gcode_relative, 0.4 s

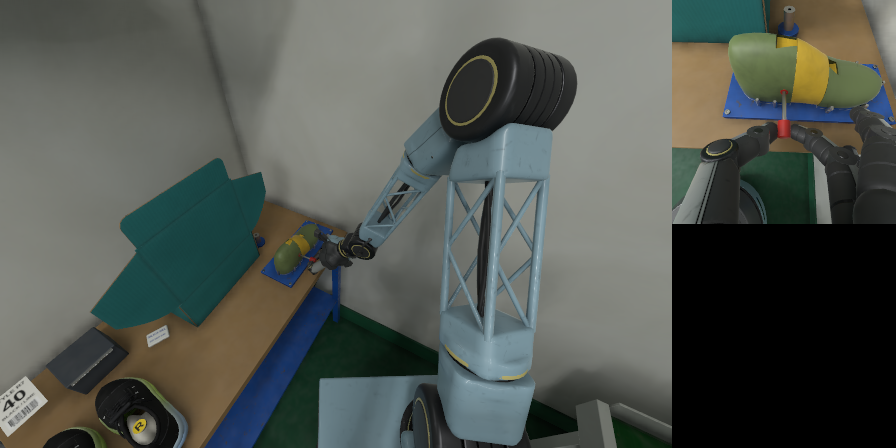R 586 264 61, 33 58 -75, 87 -50 0, 10, tips 0 -18 175, 30 95 176, 0 16 177, -30 97 176. Base. Camera 21 200 811, 71 -2 -71, -2 -100 0

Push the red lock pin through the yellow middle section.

G91 G1 X15.1 Y27.9 Z-0.4 A-0.1 B0.1 C0.0 S0.0
